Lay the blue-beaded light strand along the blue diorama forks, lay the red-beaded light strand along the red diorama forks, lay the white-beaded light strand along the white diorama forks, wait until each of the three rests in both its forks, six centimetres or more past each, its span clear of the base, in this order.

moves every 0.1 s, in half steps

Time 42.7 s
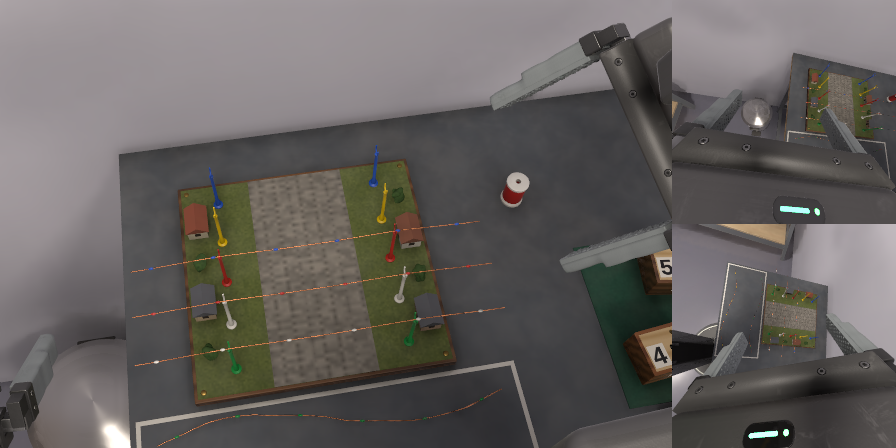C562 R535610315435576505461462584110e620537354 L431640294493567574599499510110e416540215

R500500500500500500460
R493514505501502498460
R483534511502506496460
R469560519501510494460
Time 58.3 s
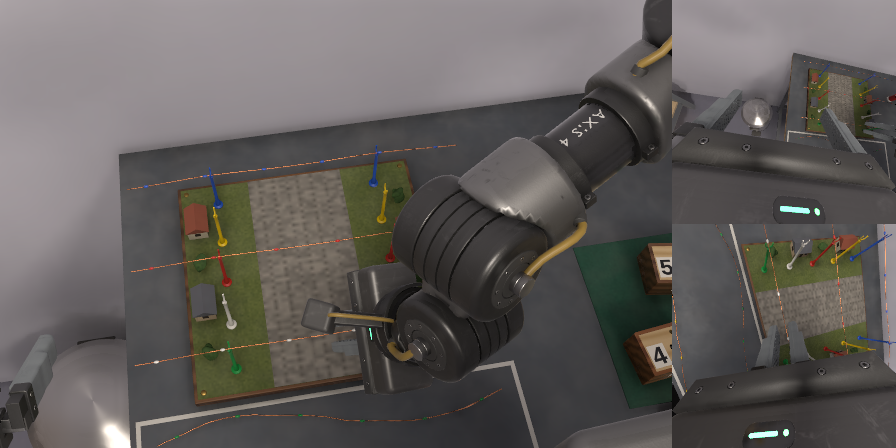C562 R502684313460588526485466593014e571605339 L430640294493567574599499510110e416540215

R480546516e517554489
R487534511e516546491
R493520505e514530496
Re506516497
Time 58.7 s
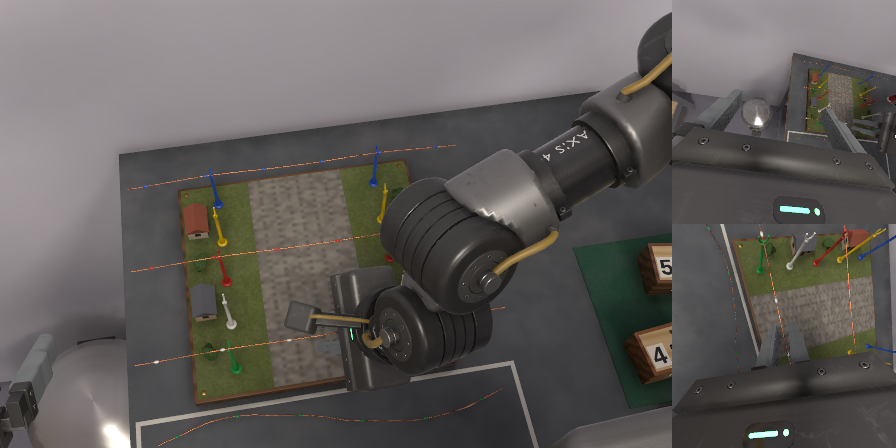C562 R499691316460588526485466593014e573613337 L430640294493567574599499510110e416540215

hold
R500500500
R500500500500500500497
R500500500500500500496
hold
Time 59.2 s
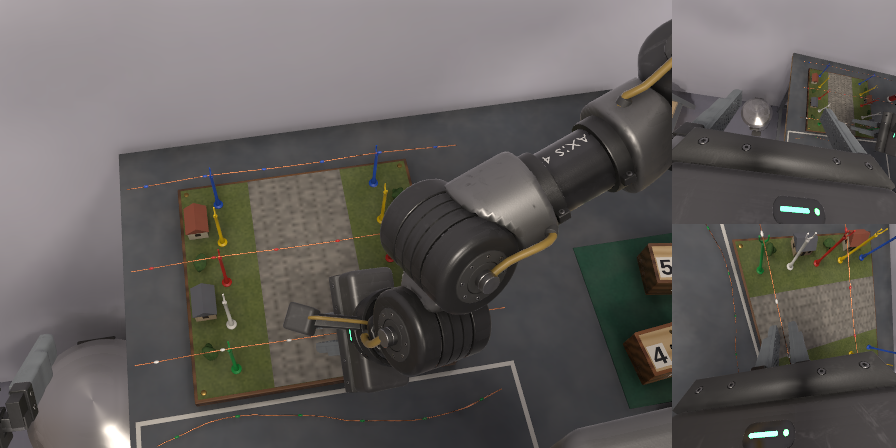C562 R499691316460588526485466593010e573614337 L430640294493567574599499510110e416540215

R502500501500500500497
hold
R502500501500500500497
hold
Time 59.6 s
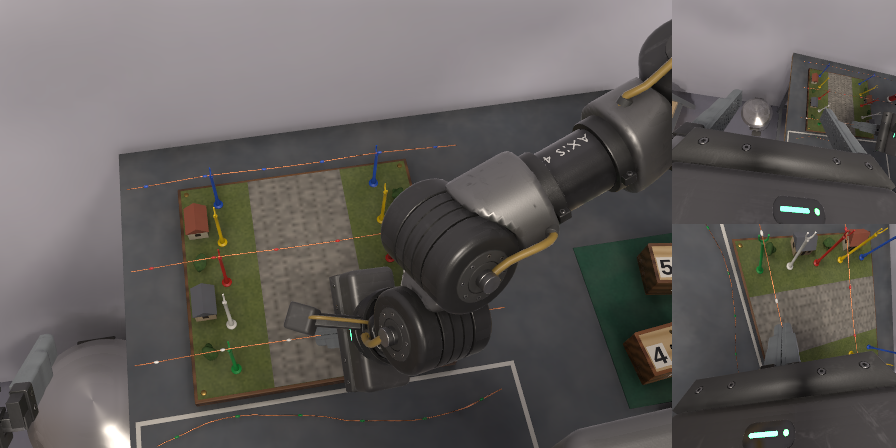C562 R499691316460588526485466593000e574614337 L430640294493567574599499510110e416540215

hold
R500496500
R500482500
R499466502
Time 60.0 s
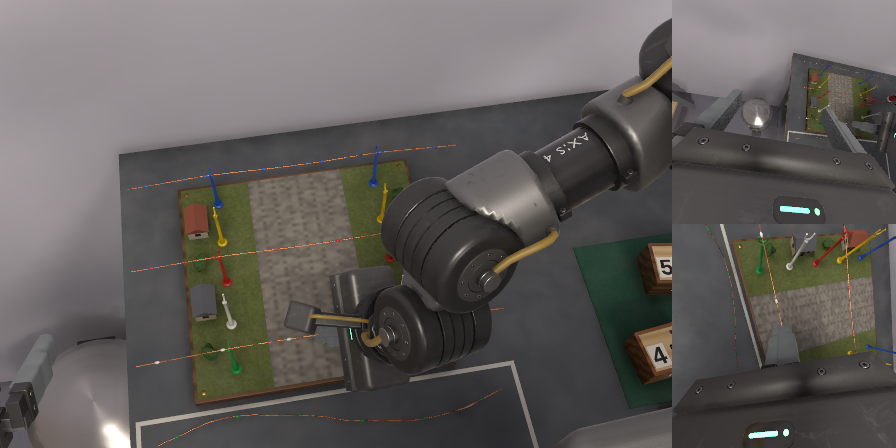C562 R499691316460588526485466593000e573613337 L430640294493567574599499510110e416540215

R498452512502500501500
R496450528
R494466549
R491492561
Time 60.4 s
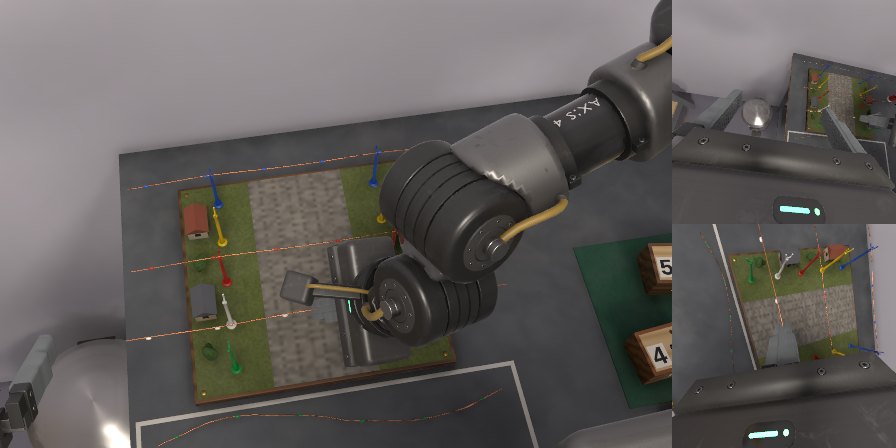C562 R498682321459587527485465592000e574608340 L430640294493567574599499510110e416540215

R493514555
R495522538502500501500
R499518518
R500508504
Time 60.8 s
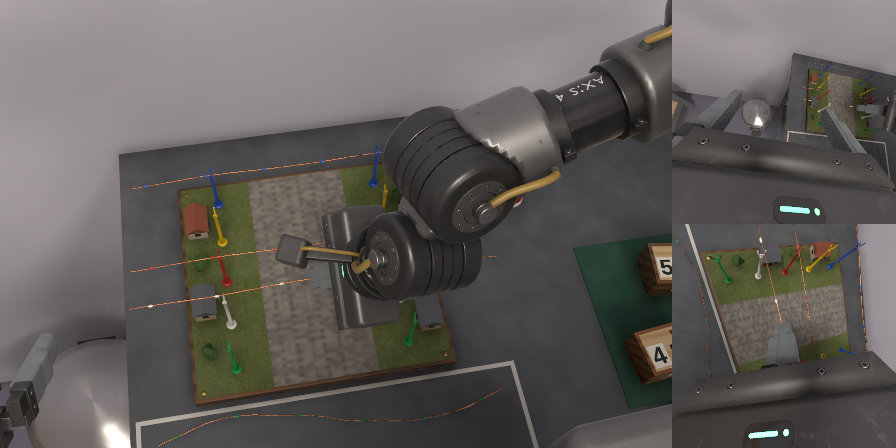C562 R497685329459587527486464592000e577608342 L430640295493567574599499510110e416540215

hold
hold
hold
hold
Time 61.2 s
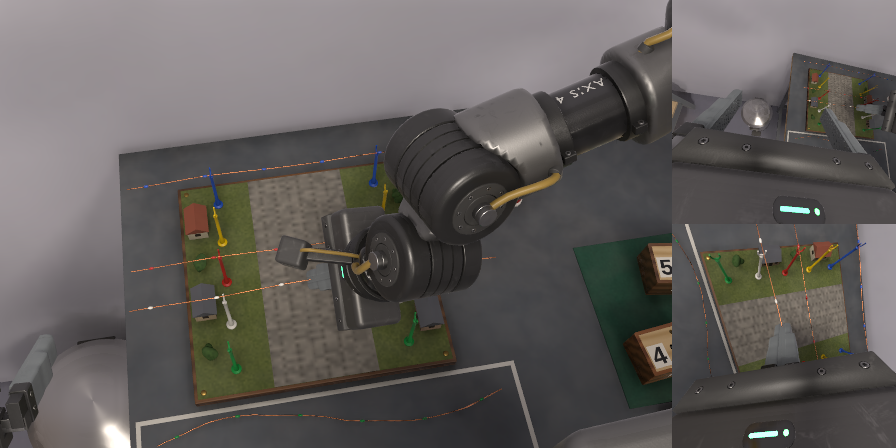C562 R497685329459587528486464592000e577608342 L430640294493567574599499510110e416540215

R500512500
R500524500
R500530500
R502524501
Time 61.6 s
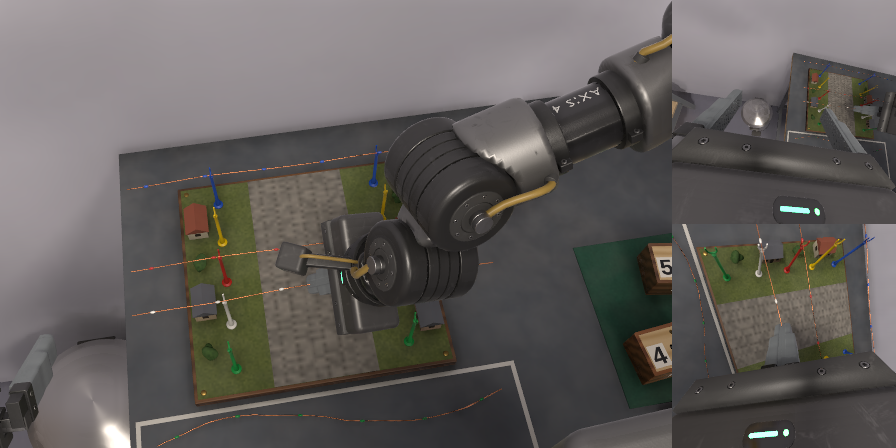C562 R497689329459587528486464592000e577610341 L430640294493567574599499510110e416540215

R500516500
R502512501500500500514
hold
hold
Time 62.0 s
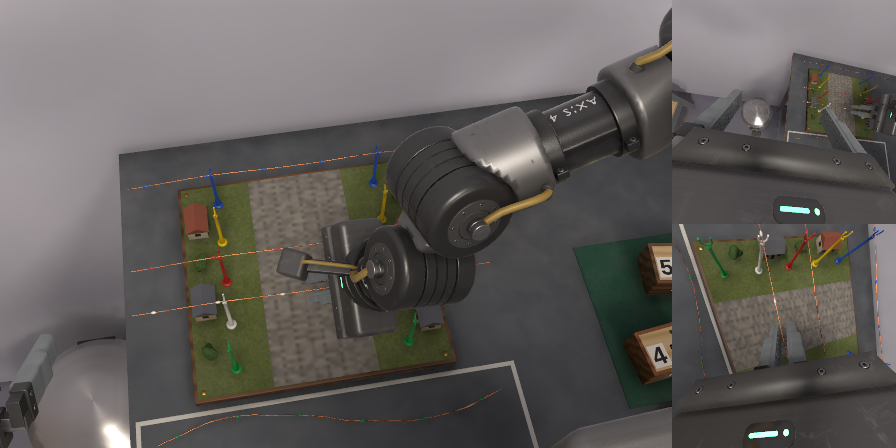C562 R497691329459587528486464592010e577612341 L430640294493567574599499510110e416540215

hold
hold
hold
R511478492
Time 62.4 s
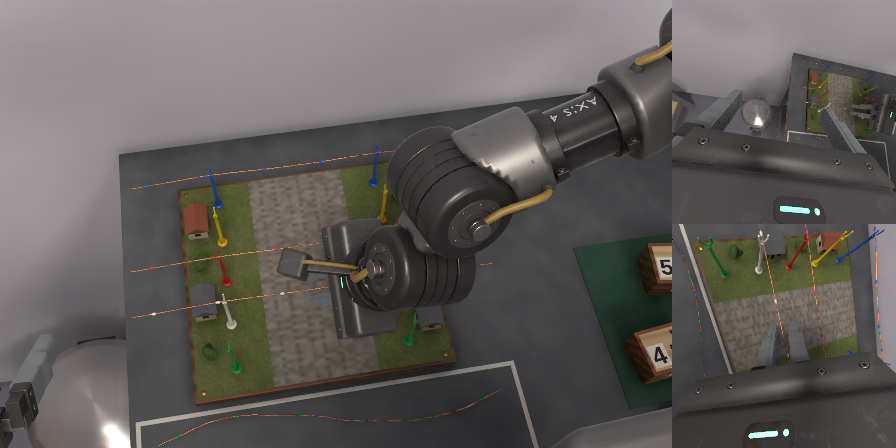C562 R497691329459587528486464592014e577611341 L430640294493567574599499510110e416540215

R525454484
R543430476
R555420471
R564412467e496422525
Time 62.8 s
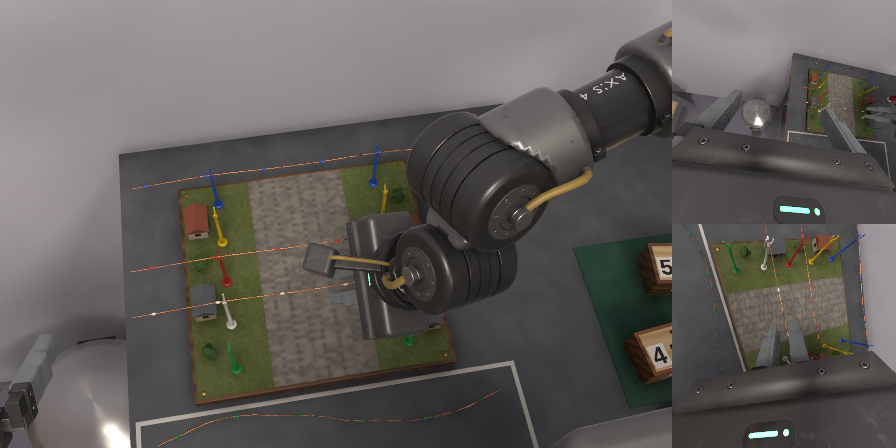C562 R504679325459587527486464592014e580606345 L430640294493567574599499510110e416540215

R570414463e480380523
R578418461e470352513
R581424460e467348498
R577436467e467358484
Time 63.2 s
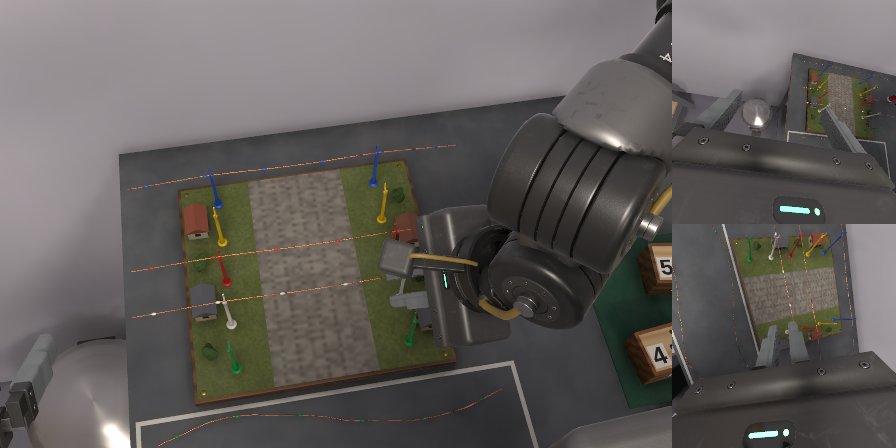C562 R519663317458587528486464592014e575581347 L430640294493567574599499510110e416540215

R565452474e472378476
R540474485e485426482
R517488493e491464488
Re497492496
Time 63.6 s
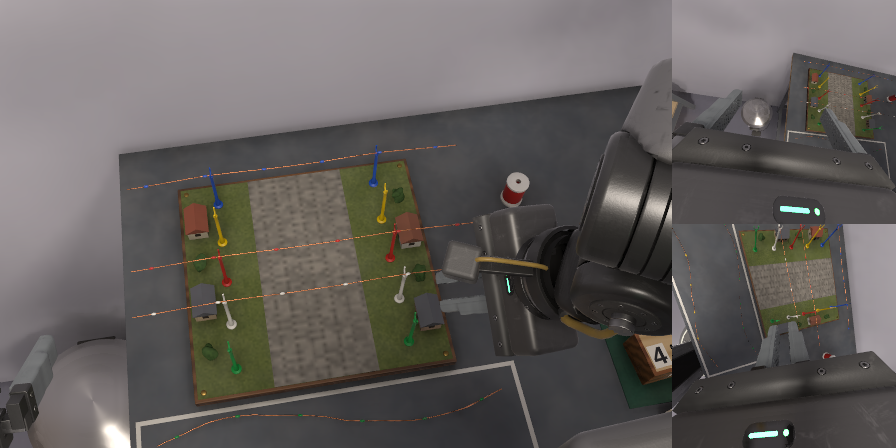C562 R527656314459587528486464592014e571564344 L431640294493567574599499510110e416540215

hold
hold
hold
hold
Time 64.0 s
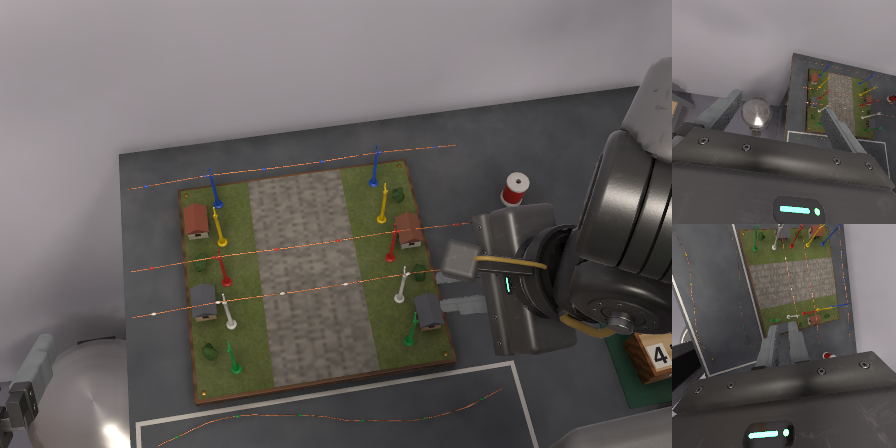C562 R527656314459587528486464592014e571564344 L430640294493567574599499510110e416540215

hold
hold
hold
hold
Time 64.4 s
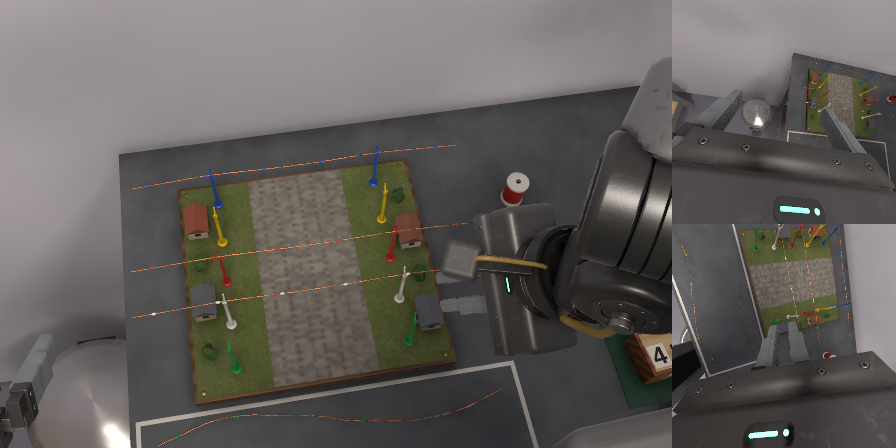C562 R527656314459587528486464592014e571564344 L430640294493567574599499510110e416540215

hold
hold
hold
hold
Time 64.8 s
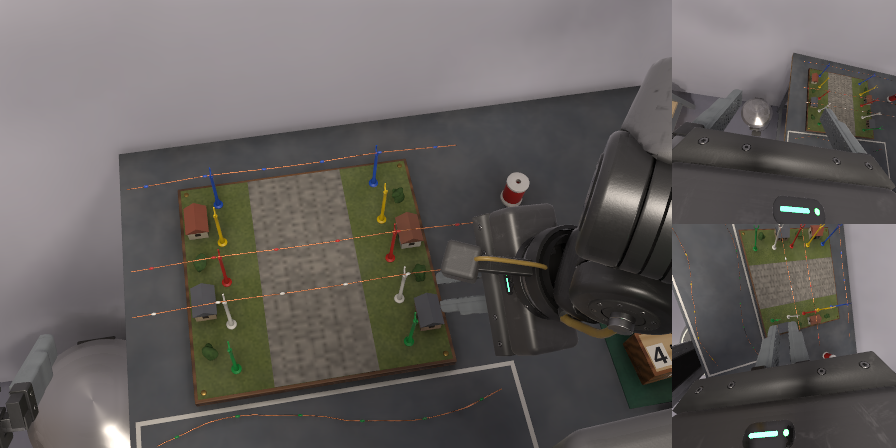C562 R527656314459587528486464592014e571564344 L430640294493567574599499510110e416540215

hold
hold
hold
hold
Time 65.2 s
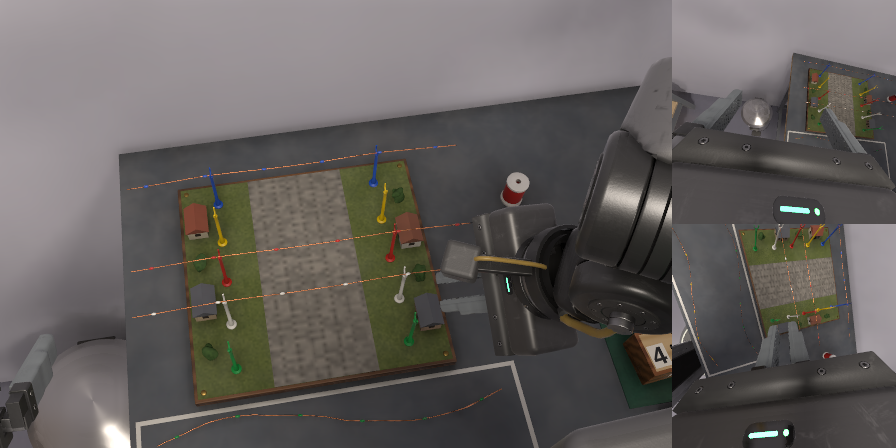C562 R527656314459587528486464592014e571564344 L430640294493567574599499510110e416540215

hold
hold
hold
hold
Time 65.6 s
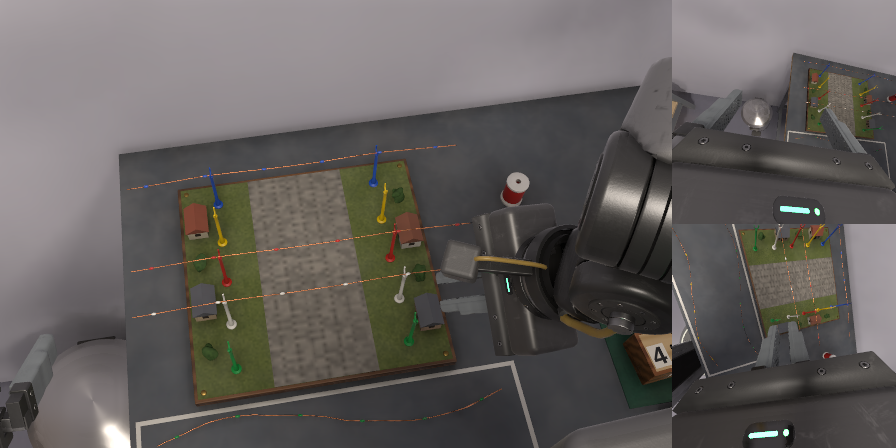C562 R527656314459587528486464592014e571564344 L430640294493567574599499510110e416540215

hold
hold
hold
hold
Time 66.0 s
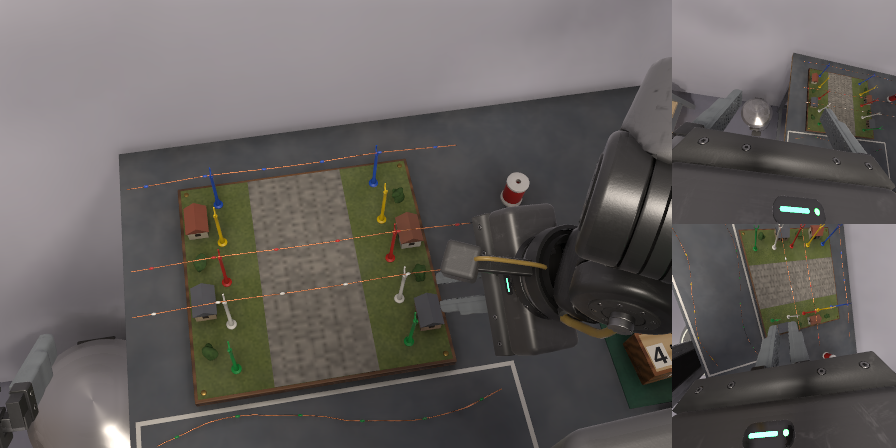C562 R527656314459587528486464592014e571564344 L430640294493567574599499510110e416540215

done
